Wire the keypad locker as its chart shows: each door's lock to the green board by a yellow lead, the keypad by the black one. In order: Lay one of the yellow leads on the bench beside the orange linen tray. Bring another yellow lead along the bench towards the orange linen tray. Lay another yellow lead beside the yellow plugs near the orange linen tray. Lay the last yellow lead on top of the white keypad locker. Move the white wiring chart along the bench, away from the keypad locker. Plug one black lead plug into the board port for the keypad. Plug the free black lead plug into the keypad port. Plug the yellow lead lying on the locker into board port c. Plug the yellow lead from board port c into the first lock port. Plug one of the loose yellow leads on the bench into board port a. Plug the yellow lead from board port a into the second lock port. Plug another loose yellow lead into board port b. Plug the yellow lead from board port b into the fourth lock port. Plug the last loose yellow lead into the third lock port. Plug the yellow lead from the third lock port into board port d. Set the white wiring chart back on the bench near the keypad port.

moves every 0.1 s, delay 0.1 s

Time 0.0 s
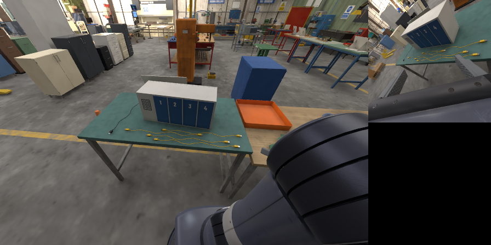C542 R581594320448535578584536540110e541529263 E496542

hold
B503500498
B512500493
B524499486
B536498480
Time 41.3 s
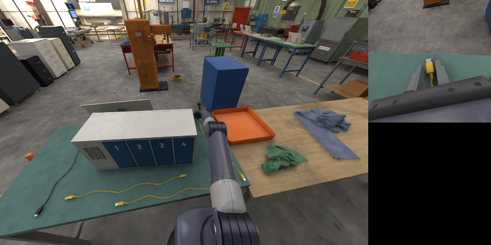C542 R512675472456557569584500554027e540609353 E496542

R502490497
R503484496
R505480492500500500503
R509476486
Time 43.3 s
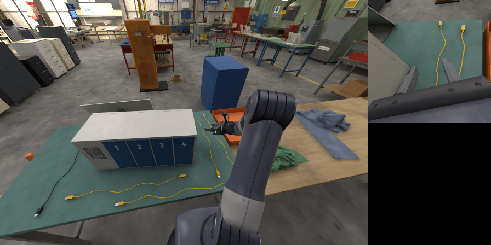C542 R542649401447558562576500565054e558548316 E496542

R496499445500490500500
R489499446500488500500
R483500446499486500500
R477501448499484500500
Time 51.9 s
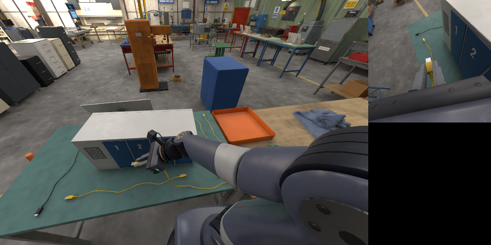C542 R457612313416554498498500600015e542529260 E496542

R529457517500505503500
R530456517500505503500
R530457517500505503500
R532457517500505502500
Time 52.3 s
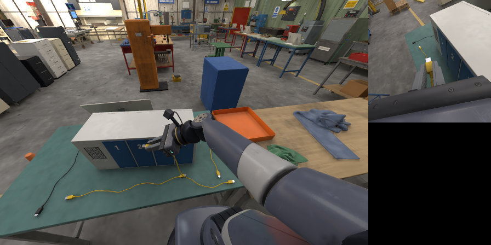C542 R470593320414550506506500600015e547531245 E496542

R533459518500506502500
R535459518501507502500
R536462517501507502500
R539464517500508501500
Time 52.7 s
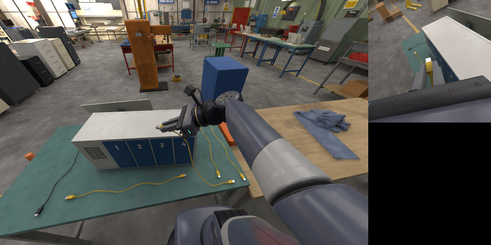C542 R484575328413548515516499599015e543533237 E496542

R541465517500509501500
R541466517500509501500
R541466516500509500500
R542466517500509500500
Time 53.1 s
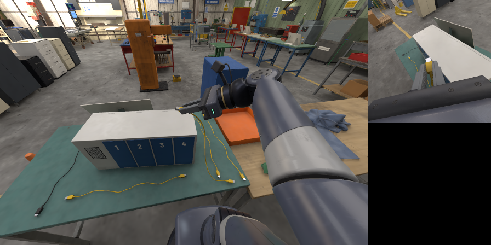C542 R502561335416547526530500596015e536533237 E496542

R543467518500509500500
R543471519500510501500
R543475521501512501500
R543480524501513500500
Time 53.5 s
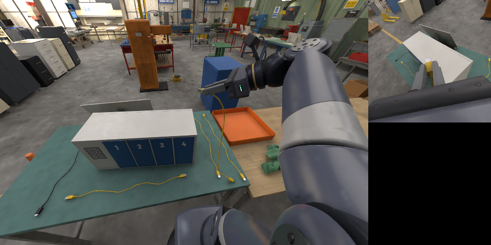C542 R520547343421547539544500590015e532531244 E496542

R543486526500515500500
R544491529500517500500
R545494531501518500500
R540500532501517500500
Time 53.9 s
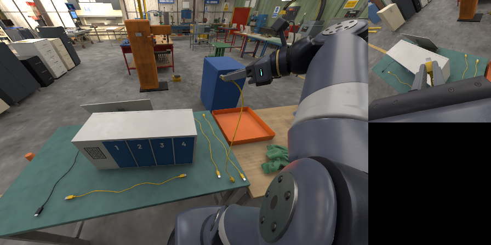C542 R538542355433548556564500577015e533530252 E496542

R534505534500516500500
R526512537500513500500
R518518540500511500500
R509526542499508500500
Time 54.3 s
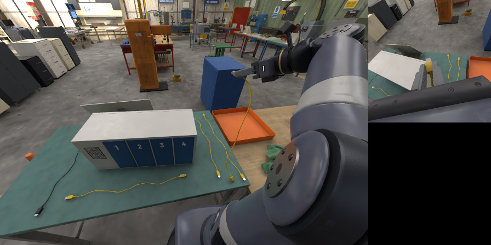C542 R551545370446548569579500561015e537529259 E496542

R501531543499506499500
R497534544499505499500
R496535544499505499500
R495535544499505499500
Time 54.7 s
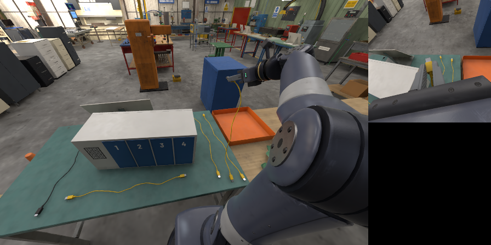C542 R551558388454550573585500553015e542529268 E496542

R494536544499505499500
R495536544499504499500
R495536544499504499500
R494537543499504499500
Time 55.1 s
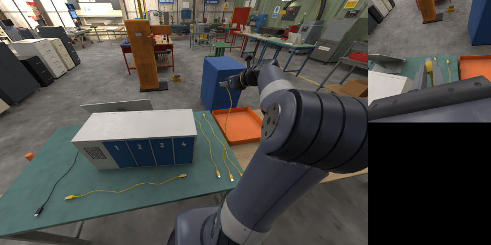C542 R549573407460552575588500547015e546531281 E496542

R492537541499504499500
R492539539499503499500
R490541536
R489544534499501500500
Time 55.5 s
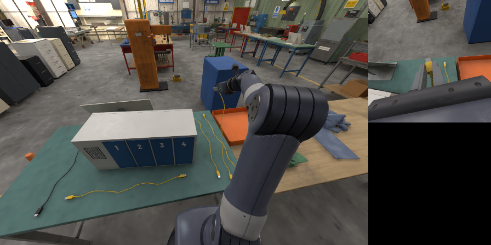C542 R546589424465555576591499542015e549536297 E496542

R489544532
R488545531499500500500
R488546531
R488545531500499499500
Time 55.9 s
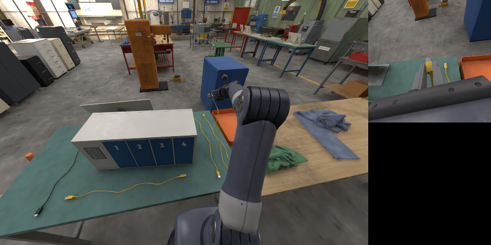C542 R541608438465556575591500542015e549545313 E496542

R488545530
R488545528499500500500
R489546526
R490547525
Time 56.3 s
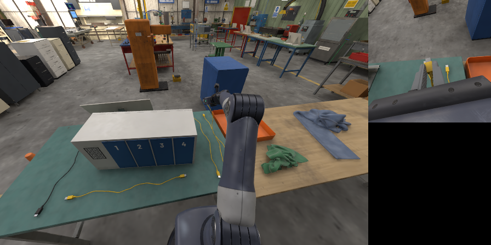C542 R536628451466557574591500542015e548558329 E496542

R490549523
R491548521
R491548519
R492547517
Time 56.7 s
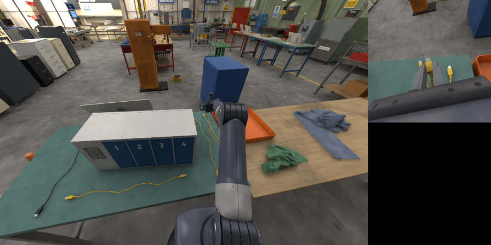C542 R531649461466557574591500542015e547574341 E496542

R493543515
R494537513
R495532511
R496524507
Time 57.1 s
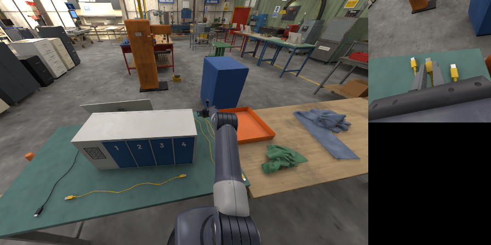C542 R528667468466557574591500542015e546591349 E496542

R497517504
R498510503
R499506501
R500502500
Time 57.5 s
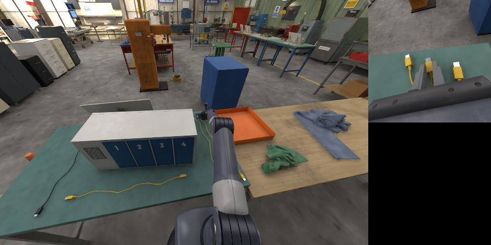C542 R527674470466557575591500542015e545600351 E496542

hold
hold
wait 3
R500498498
hold
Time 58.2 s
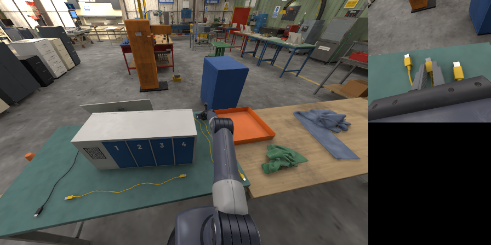C542 R527674470466557575591500542015e545601352 E496542

hold
hold
R500499499500500500512
hold
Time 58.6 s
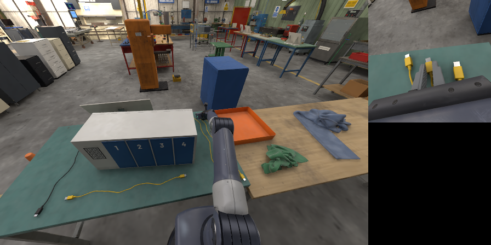C542 R527674470466557575591500542016e545601351 E496542

R500499499
hold
R500498499
R501495498
R501490497
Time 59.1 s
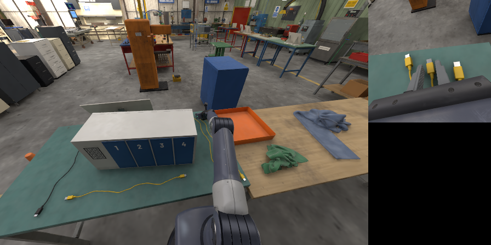C542 R527674470466557575591500542027e545600351 E496542

R502485495
R504480491500500500503
R506476484500499500500
R509474477500498500507
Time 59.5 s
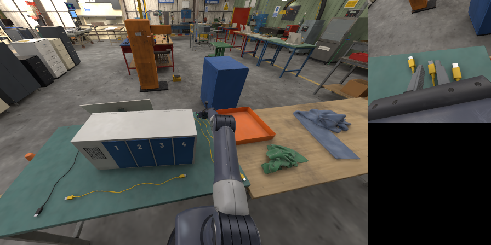C542 R528668468466557575591500542029e545594350 E496542

R511475469500498500500
R514476461500498500510
R516478455499497500500
R515480451499496500507
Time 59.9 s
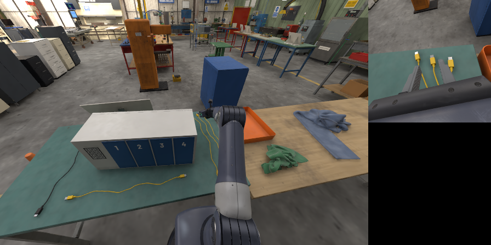C542 R533658455464557574590500544045e548577342 E496542

R513484449500495500500
R511488447500494500503
R509492447499494500500
R507494445499493500500
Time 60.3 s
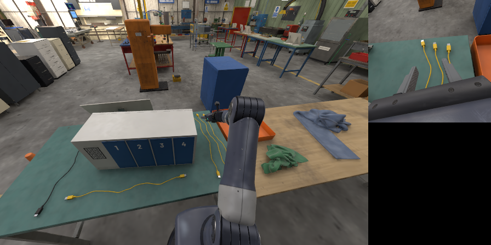C542 R539651434459557571587500550055e553561331 E496542

R504497444500492500500
R503499443500491500500
R503500443500491500500
R502500444500491500500
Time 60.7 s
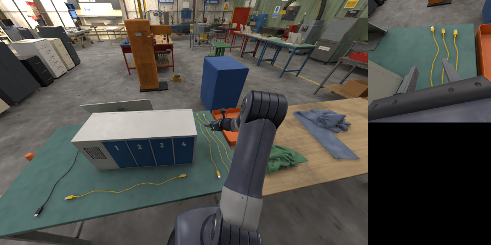C542 R543649410452558566581499559055e557551319 E496542

R501500444499491500500
R498500443499490500500
R493500445499488500500
R487501446500486500500
